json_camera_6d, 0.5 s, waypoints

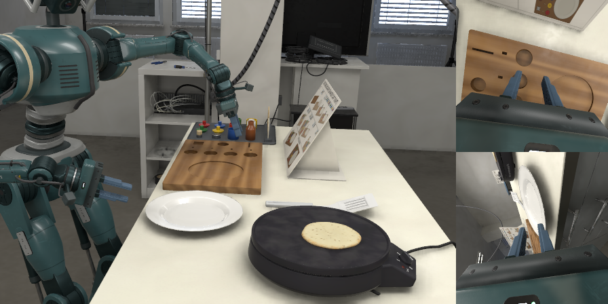R -266 105 1308, 92 27 29, -34 91 23, 24. L 36 -73 1763, 32 91 27, -7 31 -95, 42. Base. Camera 1432, 3 -95 -30
{"right": {"position": [-0.266, 0.105, 1.308], "rotation": [0.199, 0.309, -0.930, -0.344, 0.911, 0.229], "gripper": 0.024}, "left": {"position": [0.036, -0.073, 1.763], "rotation": [0.946, -0.284, -0.157, -0.065, 0.306, -0.950], "gripper": 0.042}, "base": [0.000, 0.000, 0.000]}

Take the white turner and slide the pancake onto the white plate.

{"right": {"position": [-0.233, 0.147, 1.324], "rotation": [0.191, 0.313, -0.930, -0.255, 0.931, 0.261], "gripper": 0.024}, "left": {"position": [0.086, -0.042, 1.756], "rotation": [0.862, -0.463, -0.207, -0.064, 0.305, -0.950], "gripper": 0.042}, "base": [0.000, 0.000, 0.000]}
